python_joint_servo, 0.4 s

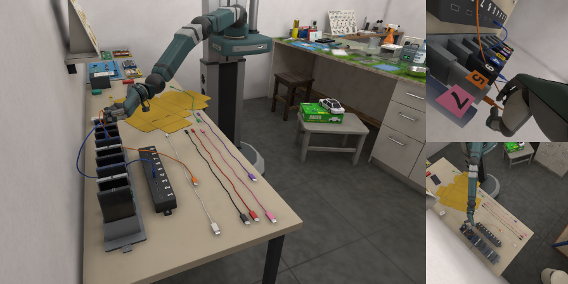R joints 53 87 35 -24 -84, 571 -731 185, -1 -99 -16, 100 -1 0, 7, tips 18 31 107, 18 63 108, 6 43 73. Torso joints 685. Base. Camera 1432 -693 556, -79 32 -51, 38 93 0
arm.servo_j([0.925, 1.517, 0.606, -0.424, -1.470])
arm.gripper.move(0.007)
arm.move_thumb(0.018, 0.031, 0.107)
arm.move_index(0.018, 0.063, 0.108)
arm.move_middle(0.006, 0.043, 0.073)
torso.move(0.685)
base.move(0.000, 0.000, 0.000)

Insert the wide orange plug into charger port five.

arm.servo_j([0.915, 1.399, 0.832, -0.530, -1.466])
arm.move_thumb(0.018, 0.031, 0.106)
arm.move_middle(0.006, 0.044, 0.074)
